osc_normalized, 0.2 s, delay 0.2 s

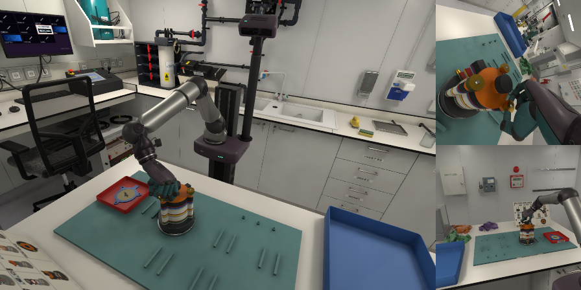R 684 111 162, 33 5 -94, -14 99 0, 8, tips 17 30 106, 18 63 108, 6 44 66, -9 41 58, -21 40 53. Base. Camera 1087 473 661, -81 -35 -47, -43 90 6

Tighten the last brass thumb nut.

[0.000, 0.000, 0.000, 0.001, -0.011, -0.224, 1.00, 0.000, 0.000, 0.000, 0.000, 0.000, 0.000, 0.000, 0.000, 0.000, 0.000, 0.000, 0.000, 0.000, 0.000, 0.000, 0.000, 0.000, 0.000]
